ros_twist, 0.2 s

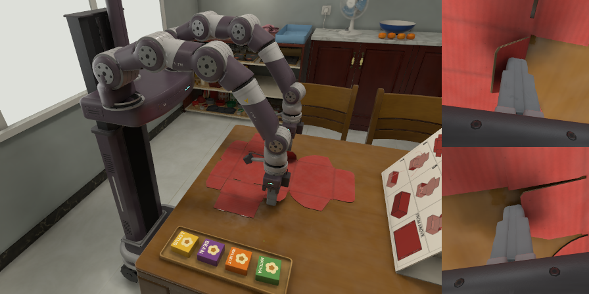R 553 -179 806, -1 0 -100, 0 100 0, 0. L 553 84 843, 0 -1 -100, 0 100 -1, 0. Base. Camera 660 -858 1432, -32 79 -53, 93 36 -3

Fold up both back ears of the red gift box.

right_twist: {linear: {x: -0.001, y: 0.007, z: 0.021}, angular: {x: 0.00, y: 0.00, z: 0.00}}
right_gripper: {position: 0.000}
left_twist: {linear: {x: 0.000, y: -0.051, z: -0.096}, angular: {x: 0.00, y: 0.00, z: 0.00}}
left_gripper: {position: 0.000}
cmd_vel: {linear: {x: 0.000, y: 0.000}, angular: {z: 0.00}}
